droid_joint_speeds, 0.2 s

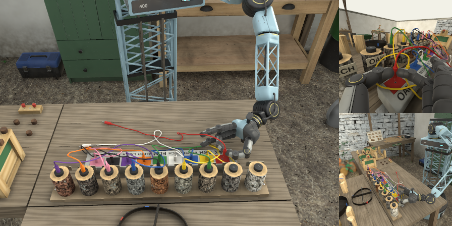R joints -58 99 -46 74 -35 53 -127, 799 90 888, 47 -87 -12, -88 -48 1, 4, tips 0 -15 157, 30 98 175, 0 12 160, -30 94 176. Torso joints 716. Camera 1418 -292 1751, -70 19 -69, 28 96 -1

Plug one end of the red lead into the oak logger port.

[0.02, 0.01, 0.00, -0.02, 0.01, 0.02, 0.01, 1.00, 0.000, 0.006, -0.004, 0.000, 0.000, 0.000, 0.000, -0.005, -0.002, 0.000, 0.000, 0.000, -0.001]
